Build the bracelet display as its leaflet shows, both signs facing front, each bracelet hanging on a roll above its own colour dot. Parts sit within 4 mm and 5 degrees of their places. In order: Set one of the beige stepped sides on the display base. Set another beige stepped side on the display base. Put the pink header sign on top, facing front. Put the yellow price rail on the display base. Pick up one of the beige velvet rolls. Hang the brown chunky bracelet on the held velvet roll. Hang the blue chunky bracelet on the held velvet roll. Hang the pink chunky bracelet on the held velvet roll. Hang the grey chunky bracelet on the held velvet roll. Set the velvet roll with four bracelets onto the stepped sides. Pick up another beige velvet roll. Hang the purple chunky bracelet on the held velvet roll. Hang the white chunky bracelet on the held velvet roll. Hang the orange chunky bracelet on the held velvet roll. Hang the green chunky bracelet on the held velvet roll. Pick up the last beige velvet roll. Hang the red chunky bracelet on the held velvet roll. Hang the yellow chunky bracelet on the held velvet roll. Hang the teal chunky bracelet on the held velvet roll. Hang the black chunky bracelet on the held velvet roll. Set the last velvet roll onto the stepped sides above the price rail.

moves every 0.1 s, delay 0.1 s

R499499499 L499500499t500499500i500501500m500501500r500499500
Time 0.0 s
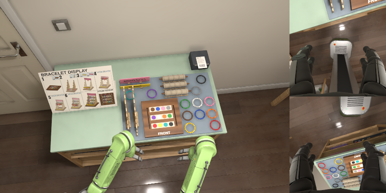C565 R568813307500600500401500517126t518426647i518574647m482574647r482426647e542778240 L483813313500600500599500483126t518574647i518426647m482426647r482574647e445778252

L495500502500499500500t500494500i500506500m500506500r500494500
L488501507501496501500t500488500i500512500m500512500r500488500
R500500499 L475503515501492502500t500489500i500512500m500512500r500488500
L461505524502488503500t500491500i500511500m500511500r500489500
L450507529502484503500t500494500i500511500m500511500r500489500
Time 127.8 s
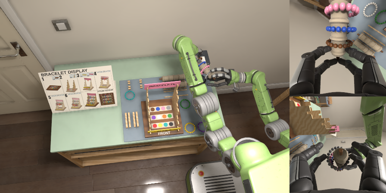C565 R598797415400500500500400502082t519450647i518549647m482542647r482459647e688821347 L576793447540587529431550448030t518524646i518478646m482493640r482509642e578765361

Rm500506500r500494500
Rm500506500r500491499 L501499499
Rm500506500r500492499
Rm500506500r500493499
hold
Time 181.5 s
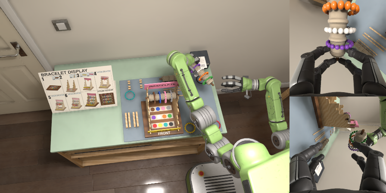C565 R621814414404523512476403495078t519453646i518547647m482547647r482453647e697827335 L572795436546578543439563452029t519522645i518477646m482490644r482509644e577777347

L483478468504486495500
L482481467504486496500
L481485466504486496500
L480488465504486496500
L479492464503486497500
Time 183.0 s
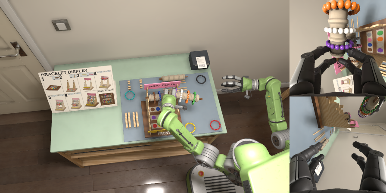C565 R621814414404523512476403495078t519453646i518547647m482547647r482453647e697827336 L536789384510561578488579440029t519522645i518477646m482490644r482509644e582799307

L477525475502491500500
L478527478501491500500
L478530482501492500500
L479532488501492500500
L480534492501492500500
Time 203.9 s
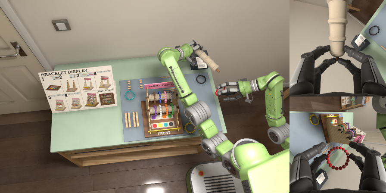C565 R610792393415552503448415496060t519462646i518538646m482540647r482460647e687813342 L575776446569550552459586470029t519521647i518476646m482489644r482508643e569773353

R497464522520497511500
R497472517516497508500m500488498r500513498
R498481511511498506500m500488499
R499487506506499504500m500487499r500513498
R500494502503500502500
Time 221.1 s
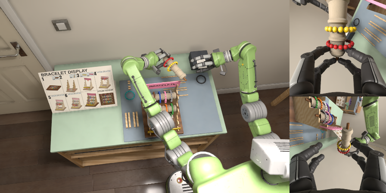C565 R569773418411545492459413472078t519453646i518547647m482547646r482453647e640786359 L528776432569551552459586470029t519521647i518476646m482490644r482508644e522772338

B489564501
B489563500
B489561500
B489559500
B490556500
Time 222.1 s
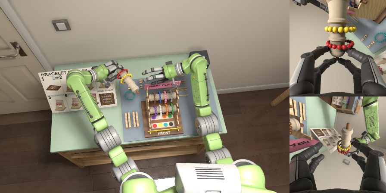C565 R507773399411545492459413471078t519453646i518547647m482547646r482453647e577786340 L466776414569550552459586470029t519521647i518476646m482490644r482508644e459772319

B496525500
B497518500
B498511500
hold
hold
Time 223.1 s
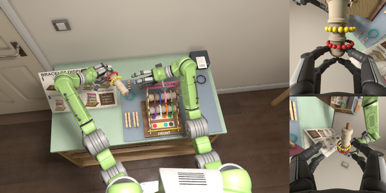C565 R498773396411545493459413472078t519453646i518547647m482547646r482453647e569786337 L457776411569551552459586470029t519521647i518476646m482490644r482508644e451772317

R507507488485517507500
R508510485480524509500
R506512483477527510500
R503513482477527511500
R498516482478528511500
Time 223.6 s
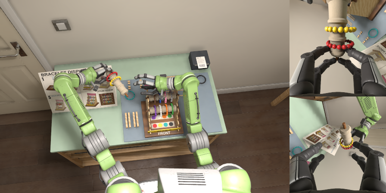C565 R500778390407533517470406518078t519453646i518547647m482547646r482453647e573807318 L457775411569550552459586471029t519521647i518476646m482490644r482508644e451773316

R494519483479528511500
R489522485480528511500
R485525487480528511500
R482529492481527511500
R479534497481526510500
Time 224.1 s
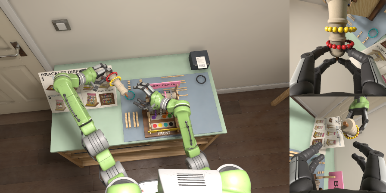C565 R495788384417528548505417556078t519453646i518547647m482547646r482453647e572818298 L457775410569550552459586471029t519521647i518476646m482490644r482508644e451773316

R477540504482526510500
R477543511483526510500
R480545518484525510500
R484545523484524510500
R488546528484524510500
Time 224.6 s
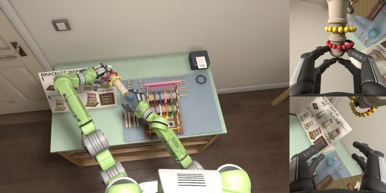C565 R484809388440534572548443567078t519453646i518547647m482547646r482453647e567821291 L457775411569550552459586471029t519521647i518476646m482490644r482508644e451773317

R492546531484524510500
R496544534484524510500
R498544536483524511500
R501542537483525511500
R504541537484524511500
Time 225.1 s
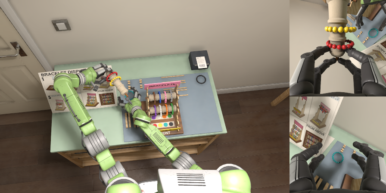C565 R479834405465548581583475551078t519453646i518547647m482547646r482453647e555818301 L457775411569550552459586471029t519521647i518476646m482490644r482508644e451773316

R505534532486521510500
R505527526488517508500
R505517519492511505500
R505510511495507503500
R503504504497504502500
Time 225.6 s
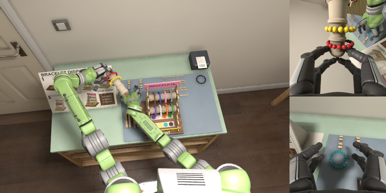C565 R481851421483561577597498523078t519453646i518547647m482547646r482453647e544808315 L456776411569550552459586471029t519521647i518476646m482490644r482508644e451773316

R502500500
R502499499
hold
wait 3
R500499499 L501499498
hold
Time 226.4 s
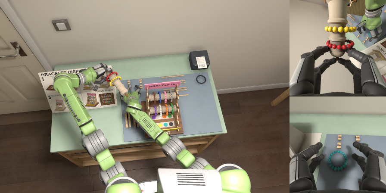C565 R481852422485563576598500519078t519453646i518547647m482547646r482453647e543807317 L457775411569550552459586471029t519521647i518476646m482490644r482508644e451773316

R501498499
hold
hold
R501506499
R501514498500499500500
R501518498
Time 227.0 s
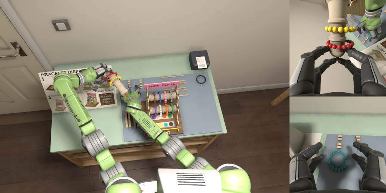C565 R481854422485563576598500519078t519453646i518547647m482547646r482453647e542807317 L456776410569550552459586471029t519521647i518476646m482490644r482508644e451773316

R501518499t500503500i500497500m500496500r500503500
R501514499t500505500i500495500m500494500r500505500
R501510498t500505500 Li501532486m501514494r501486494
R501504498t500505500i500495500m500494500r500505500
Rt500505500i500495500m500495500r500505500
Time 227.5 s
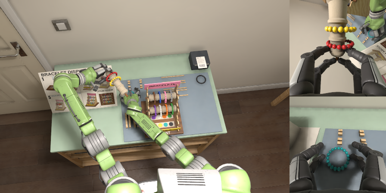C565 R481862422484563576598500520070t519457646i518544647m482543646r482456646e542808318 L456776411569550552459586471029t519521647i518476646m482490644r482508644e451773316

Rt500502500 L501499499
Rt500511499i500483498m500481498r500519498
Rt500520496i500470493m500467493r500532493 Lt499475489m501514494r501487494
Rt500521495i500470492m500465492r500534492
Rt500492501i500511502m500497501r500502500 Li501531487m501514494r501488494
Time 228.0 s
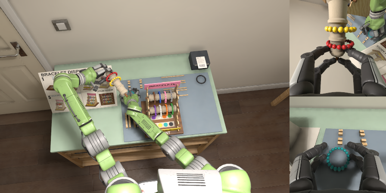C565 R480862422484563576598500520030t519475644i518520643m482540646r482460646e542807318 L456776410569550552459586471029t518521647i518476646m482489644r482508644e451773316

Rr500503500
hold
Ri500510501r500505500
Rm500496500r500506500
R503496499r500507500 L501499499499500500500
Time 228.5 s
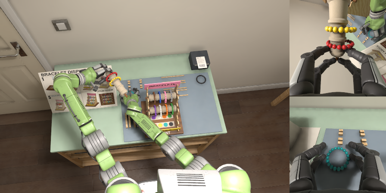C565 R480861422484563576598500520057t519463646i518536647m482540647r482458647e542807318 L456775410569550552459586471029t518521647i518476646m482489644r482508644e451773316

R503488499
R501480498501499500500m500495500r500508500 L502499499
R501477495502498499500m500494500r500508500
R501476485506492495500m500493500r500509500
R500474475511486490500r500509499
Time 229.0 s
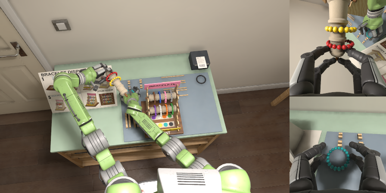C565 R481855422484563576598499522059t519462646i518537647m482541647r482459647e543808316 L456776411569551552459586470029t518521647i518476646m482489644r482508644e451772317

R501473465515481486500m500492499
R502470461517478485500m500491499
R503470458518476484500m500490499r500509499
R504469458519476484500m500490499
R504469458518476485500m500489498r500510498
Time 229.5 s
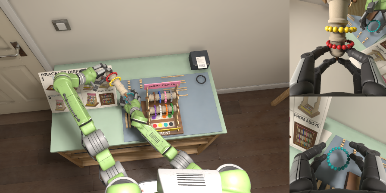C565 R481839402467546582578464552059t519462646i518537647m482541647r482460647e559822295 L456776410569551552459586471029t518521647i518476646m482489644r482508644e451772317

R504468459517477487500
R506467460517477487500m500488498r500511498e528509476
R507466461517477487500e526507478
R508465462517477488500m500488499r500512498e523504481
R509463464517477488500
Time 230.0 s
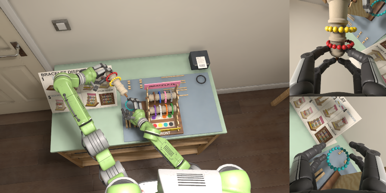C565 R482823383445533576544434561059t519462646i518537647m482540646r482460647e570825284 L456776410569551552459586470029t518521647i518476646m482489644r482508644e451772317

R510461466517477488500m500487499r500513498
R511459468518476488500
R511458473519475487500m500486499r500514499
R511458480519475487500
R509460488520474487500m500485499 L501499499
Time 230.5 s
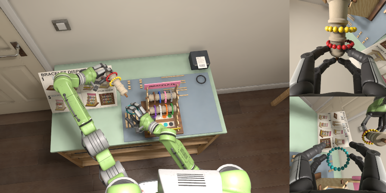C565 R487803365423527558502411545059t519462646i518537647m482540647r482460646e578824278 L456776410569551552459586471029t518521647i518476646m482489644r482508644e451772317

R507463496521474488500m500485498r500515498
R505467503521474487500
R503470508521473487500m500485498r500516498
R502473510520475488500m500484498
R502477511519478490500r500517498
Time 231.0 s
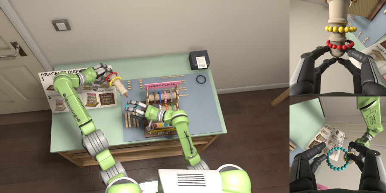C565 R489783364409532525466406496059t519462646i518538647m482540647r482460647e571813299 L456776411569551552459586470029t518521647i518476646m482489644r482508644e451772317

R501484508514484492500
R501490504509490495500r500518498
R501494501505495498500m500483497r500518497
R501497499
Rr500519497
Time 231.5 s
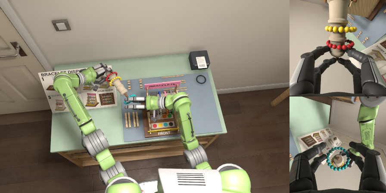C565 R489777367408538512460413471059t519462646i518538647m482540647r482460647e569806308 L456776411569551552459586470029t518521647i518476646m482489644r482508644e451773317

Rm500482497
hold
Rr500520497
R501500499m500481497
Rr500521497
Lt501476489i500530487m500514493
hold
Rm500480496r500522496
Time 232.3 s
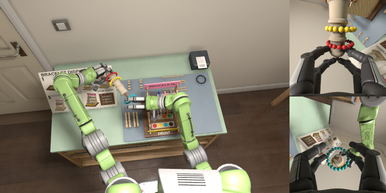C565 R488777367408538512460413471059t519462646i518538647m482540647r482460647e569806308 L456776411569551552459586470029t518521647i518476646m482489644r482508644e451772317

Lt500475489i499531487m499515493r499487493
R499500501
R493501508500499499500r500523496
R487501516m500479496
R482500524499499499500
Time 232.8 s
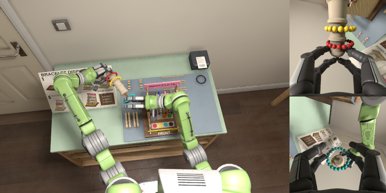C565 R486778369409539511459413471059t519462646i518538647m482540646r482460647e567804311 L456776410569551552459586471029t519521647i518476646m482490644r482508644e451772317

R479500529r500524495
R480499529m500478496
R483499524
R488501518r500524495
R493503511t500495500i500505500m500482497r500520496
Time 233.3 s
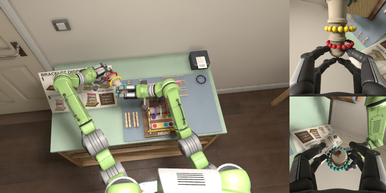C565 R476778383409540509459413471059t519462646i518538647m482540646r482460647e560797321 L456776411569551552459586470029t519521647i518476646m482490644r482508644e451773317

R497504505t500489500i500511500m500489499r500513498
R499503502t500486500i500515500m500495500r500507500
Rm500497500r500504500
Rm500499500r500501500
Rm500501500r500499500
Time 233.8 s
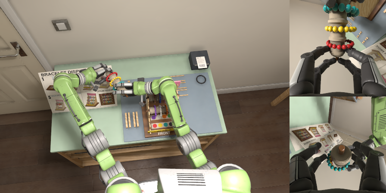C565 R474780386409540510459413471087t519448646i518552647m482542647r482460647e560797322 L456776411569551552459586471029t519521647i518476646m482490644r482508644e451773317

Rm500502501r500496501
Rm500504501r500494501
Rm500505500r500491500
Rm500507499r500491499
Rm500506499r500493499
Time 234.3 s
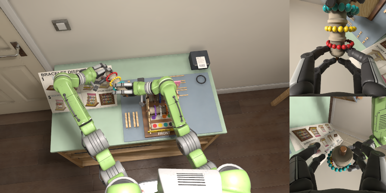C565 R474780386409540510459413471089t519448646i518553647m482547647r482453647e560797322 L456776411569551552459586471029t519521647i518476646m482490644r482508644e451773317

Rm500505500
R502499498m500503500
R504498498 L501499498499500499500
R507497498r500499500
R513494498
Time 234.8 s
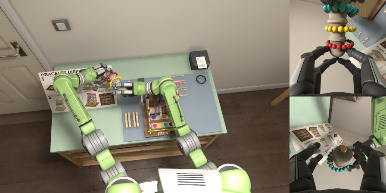C565 R474780386409540510459413471089t519448646i518553647m482553647r482448647e560797322 L456776411569551552459586470029t519521647i518476646m482490644r482508644e451772317

R520491497 L502499499
R528488496
R534485497499501501500t500504500i500497500m500497500r500504500
R539484503496504503500t500505500i500496500m500495500r500505500
R542485510491507506500i500496500
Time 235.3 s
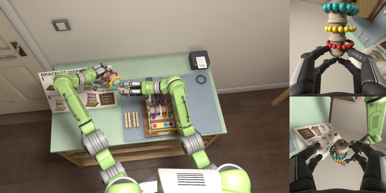C565 R488774385409539511460413473086t519449646i518552647m482552647r482449647e567797321 L456776411569551551459586470029t519521647i518476646m482490644r482508644e451772317

R546485520486511510500t500500501r500503500
R549486527483514512500t500508501i500486500m500487500r500514500
R550489532482516512500t499500500i500498500m500499500r500501500
R550492534481516512500t500499500i500501500r500498500
R549495535482516512500t500497500
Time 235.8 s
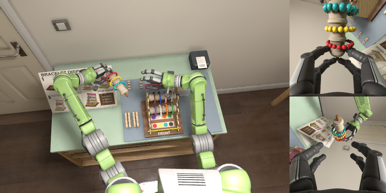C565 R512767399407527524474404507072t518455647i518543647m482544647r482458647e580797323 L456776411569551551459586470029t519521647i518476646m482490644r482508644e451772317

R548499535483516512500t500499500
R548505536483516511500
R547511536483516511500
R546517535484516510500
R545524533485515510500
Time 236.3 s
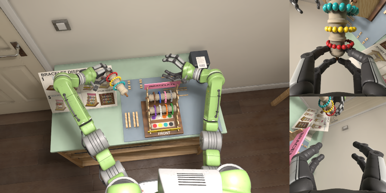C565 R538770419411518543502409542079t518453647i518547647m482547647r482453647e590796325 L456776411569551552459586470029t519521647i518476646m482490644r482508644e451772317

R543529530486515509500
R541534528485515509500
R539538525485515509500
R538542522485516509500
R536546519485516510500
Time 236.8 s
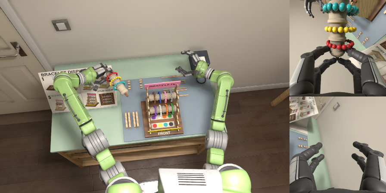C565 R560787436422518560530427561079t518453647i518548647m482547647r482453647e596800325 L457776411569551552459586470029t519521647i518476646m482490644r482508644e451772317

R534547516485516510500
R534549514484517509500
R532549513484517509500
R531550511484517510500
R531551510484517510500
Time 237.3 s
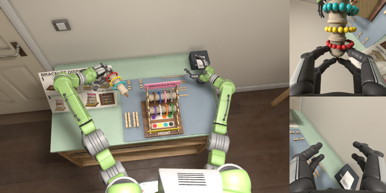C565 R578810444437524574558451565079t518453647i518548647m482547647r482453647e598804323 L457776411569551552459586470029t519521647i518476646m482490644r482508644e451772317

R530551509484518510500
R529551509484518510500
R528549508484518510500
R526545507485517510500
R522539505488515508500
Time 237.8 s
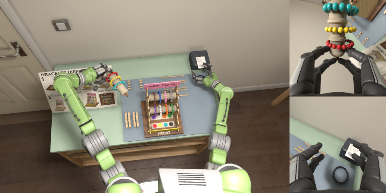C565 R594838450456536582583483553079t518453647i518548647m482547647r482453647e601806325 L457776411569551552459586470029t519521647i518476646m482490644r482508644e451772317

R517530503491511506500
R511519502493508504500
R506510501496505502500
hold
R500501498
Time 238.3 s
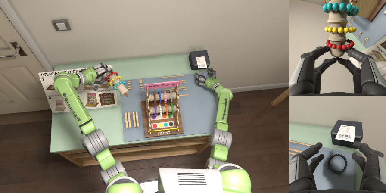C565 R603853453467545583593501537079t518453647i518548647m482547647r482453647e603805329 L457776411569551552459586470029t519521647i518476646m482490644r482508644e451772317

hold
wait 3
R499498499 L500499498
R498498499 L499499498
hold
hold
